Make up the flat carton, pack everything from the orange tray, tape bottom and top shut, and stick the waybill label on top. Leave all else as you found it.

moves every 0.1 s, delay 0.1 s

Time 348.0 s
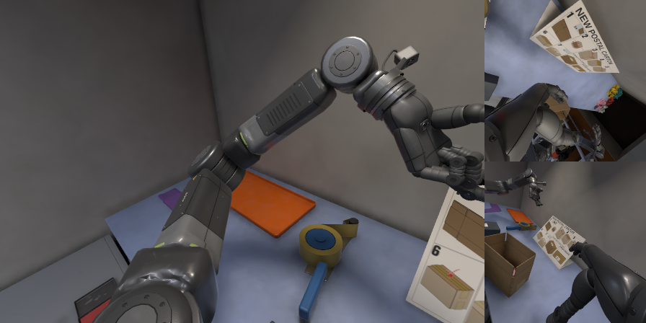C528 R621555176480591537520467592096t514473614i521621614m504621616r487622612l472616593e584580122 L572536305555495417483402494070t515495624i524411625m507410625r490460566l478461559e478559356 E562525

E407526
E379534
E360540
E352542
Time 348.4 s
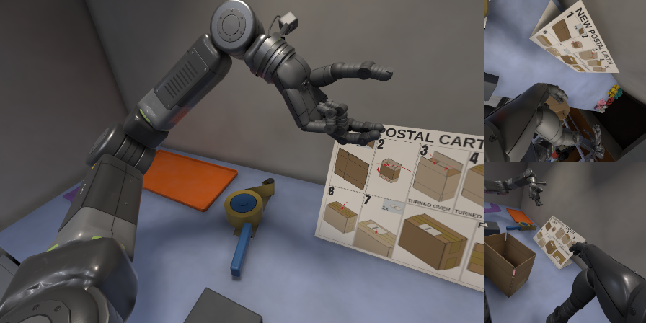C538 R632551236466591524477467592096t514473614i521621614m504621616r487622612l472616593e622576171 L529532329587495450487402487070t515495624i524411625m507410625r490460566l478461559e422555332 E535532

E356541
E370536
E395530
R499499499 E428520
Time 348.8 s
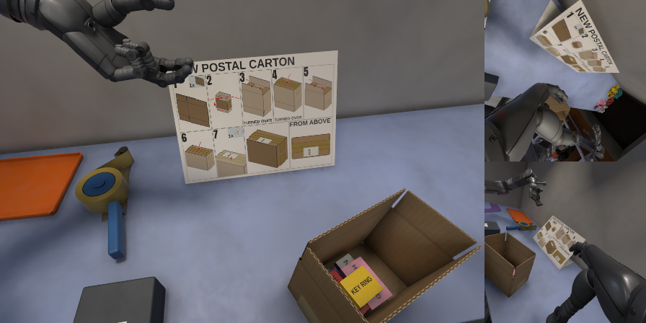C550 R601547312458591500428467561096t514473614i521621614m504621616r487622612l472616593e632571254 L463528328599495510497402482070t515495624i524411625m507410625r490460566l478461559e375551268 E499543

hold
hold
hold
hold
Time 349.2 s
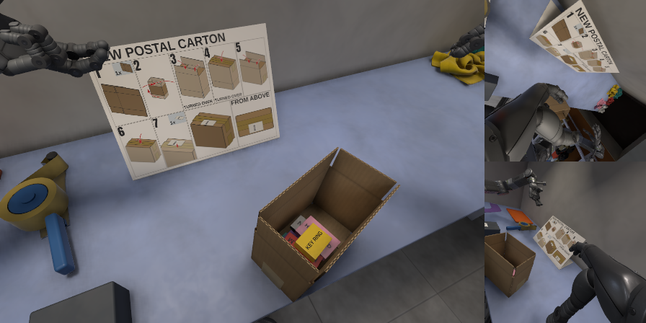C551 R593546321459591496422467554096t514473614i521621614m504621616r487622612l472616593e629571266 L454527324598495519499402482070t515495624i524411625m507410625r490460566l478461559e372550256 E494544

hold
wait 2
B499498501
B496493506
B492485514
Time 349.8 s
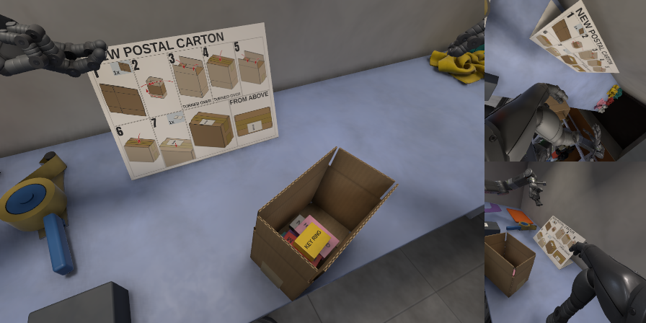C551 R593546321459591496422467554096t514473614i521621614m504621616r487622612l472616593e630571266 L455527324598495519499402482070t515495624i524411625m507410625r490460566l478461559e373550256 E494544

B488477522
B485469529
B481461536
B478454541
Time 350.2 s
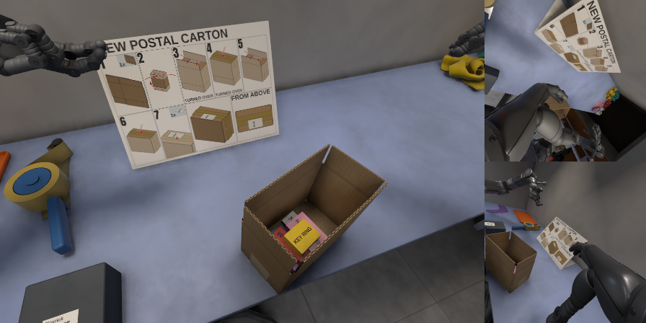C551 R594546321459591496422467554096t514473614i521621614m504621616r487622612l472616593e630571266 L455527324598495519499402482070t515495624i524411625m507410625r490460566l478461559e373550256 E494544

B475449546
B474445551
B472442554
B471439555
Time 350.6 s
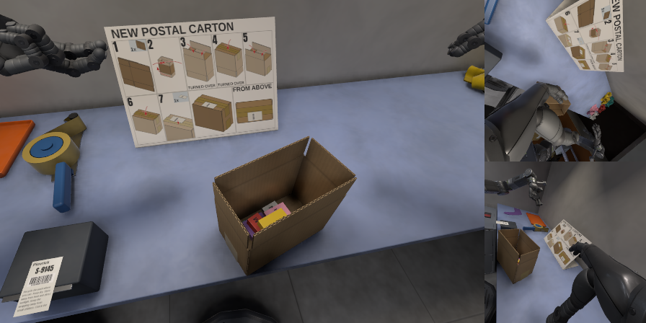C551 R593546321459591496422467554096t514473614i521621614m504621616r487622612l472616593e627571265 L454527324598495519499402482070t515495624i524411625m507410625r490460566l478461559e370550261 E494544

L500500500 B471437557
B471438557
B472440555
B473442553
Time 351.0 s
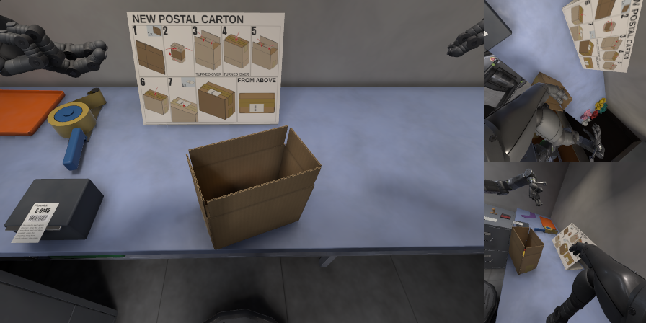C551 R593546321458591496422467554096t514473614i521621614m504621616r487622612l472616593e629571267 L454527324598495519499402482070t515495624i524411625m507410625r490460566l478461559e372550257 E494544

B474445550
B476451545
B479456540
B482463534
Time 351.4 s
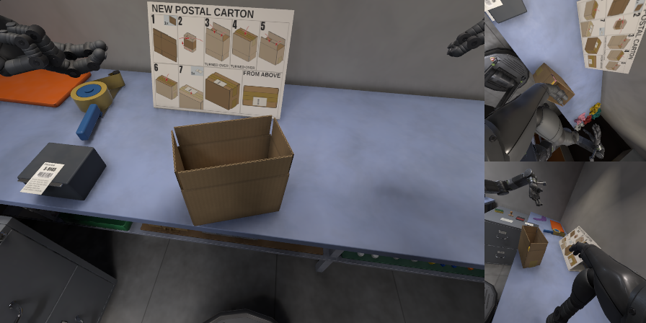C551 R593546321458591496422467554096t514473614i521621614m504621616r487622612l472616593e629571267 L454527324598495519499402481070t515495624i524411625m507410625r490460566l478461559e371550257 E494544

B485471527
B489478521
B493487513
B497495505
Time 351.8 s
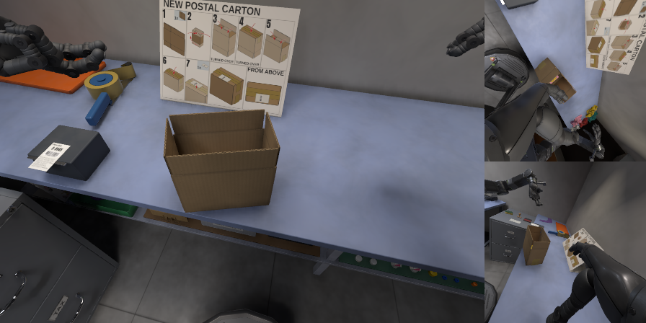C551 R593546321458591496422467554096t514473614i521621614m504621616r487622612l472616593e628571266 L454527324598495519499402482070t515495624i524411625m507410625r490460566l478461559e371550256 E494544

hold
hold
hold
hold
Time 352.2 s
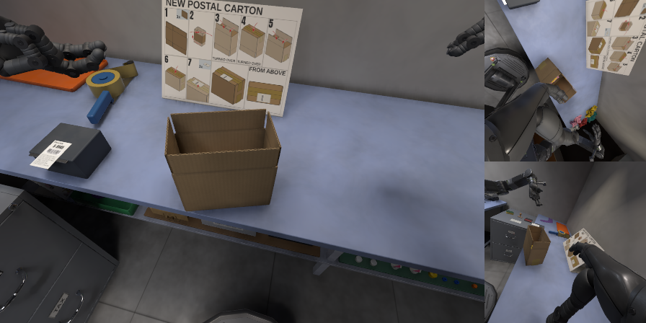C551 R593546321459591496422467554096t514473614i521621614m504621616r487622612l472616593e630571266 L454527324598495519499402482070t515495624i524411625m507410625r490460566l478461559e372550256 E494544

hold
hold
hold
hold
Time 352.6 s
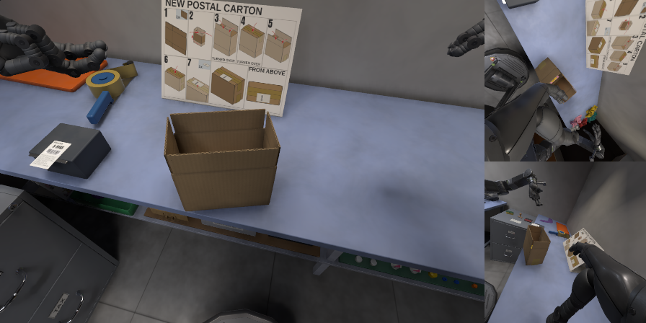C551 R593546321458591496422467554096t514473614i521621614m504621616r487622612l472616593e629571266 L454527324598495519499402482070t515495624i524411625m507410625r490460566l478461559e372550256 E494544

Lt505498501i500497500
Lt531480499i500488498m499491501r500501505l500500501
Lt552455487i501465488m499468498r498493532l500500516
Lt548434468i502455477m498454489r494453553l493478540
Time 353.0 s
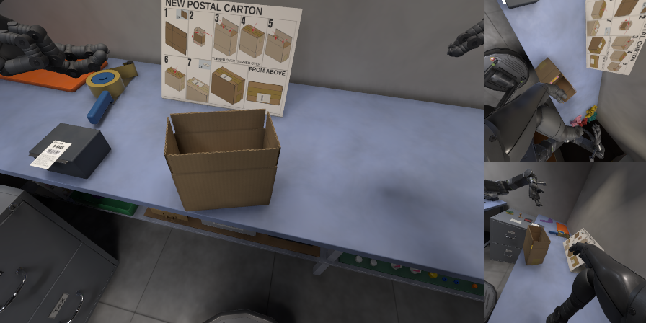C551 R593546321459591496422467554096t514473614i521621614m504621616r487622612l472616593e629571266 L454527324598495519499402482065t549476623i525394622m506396627r491461578l479462564e372550256 E494544

Lt515427455i502465477m498456481r489408532l481435535
Lt488444462i501483485m499470480r494412499l482425510
Lt482469478i500494493m499486489r501450481l488444485
Lt489489493i500497496m500493493l498476484
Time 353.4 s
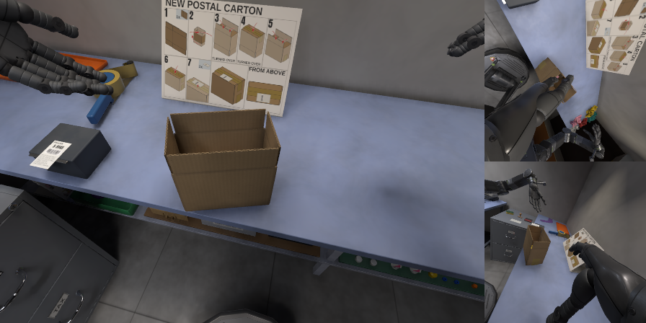C551 R593546321459591496422467554096t514473614i521621614m504621616r487622612l472616593e629571266 L454527324598495519499402482030t561399575i526359599m504349605r482365606l460386593e372550256 E494544

Lt494497500r501492493l500492492
Rt506503502i500501500m500501499
Rt533522507i502507496m500506499r500502499l499502498 Lt498499500r500495495
Rt557552499i503510493m500515497r499508496l497504496
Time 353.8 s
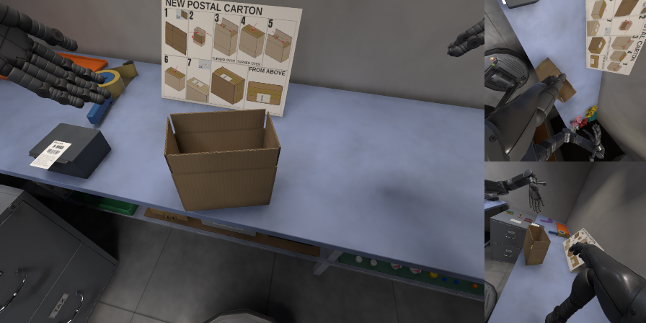C551 R593546321458591496422467554096t526479618i521623613m504623616r487622612l472616593e629571266 L454527324598495519499402482029t556396575i527357597m504347602r483357599l460378585e372550256 E494544

Rt557580480i505517487m500522493r497515492l494503497 Lt501500500
Rt526592462i503511491m500524487r496515490l491504495 Lt499500500
Rt485579462i502509492r497513490l491505494
Rt472548476i501505494 Lt497499500
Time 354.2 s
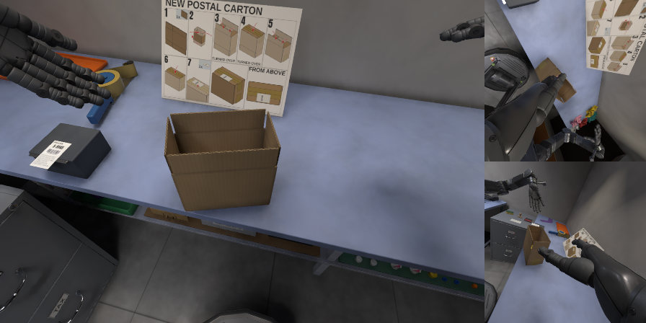C551 R593546321459591496422467554040t572592579i526641600m504652603r483642600l463619590e629571266 L454527324598495519499402482029t556396574i527357597m504347602r483355597l460378585e372550256 E494544

Rt479520491i501504496r499504496 Lt501500500
Rt490506498 Lt501500500
R492499501493504502500t495502501l499503497e504495494 L504510500t502501500
R478500504481512504500t497501500e507489491 L513530501
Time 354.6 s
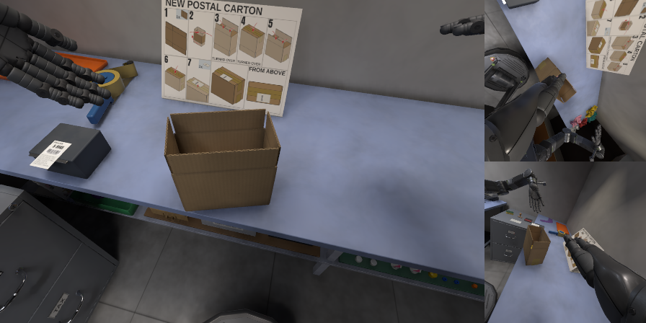C551 R591546321457590491425470559030t557603575i527644597m504653602r482645597l461622587e630570265 L456530324598495519499402482029t556396574i527357597m504347602r483355597l460378585e372551256 E494544

R467501506471518506500l499502497e505490494 L519547501t499500500
R462502507468521508500l499502497 L521553502
R462502507467521508500l500501499 L516541501500501501500
R463502506467521508500 L509521500
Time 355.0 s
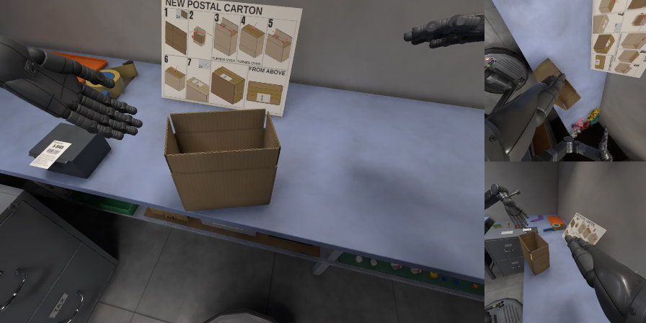C551 R576547323442575468447496585029t555604574i527644597m504653602r482645597l460624584e631567265 L463548325598496518499402482029t555396574i527357597m505346602r483355597l460378585e371557255 E494544

R463502506467521508500l500499501 L502505499
R463503505468521508500l500501499
R463503504468521508500l500500499
R463503504467521508500l500499500
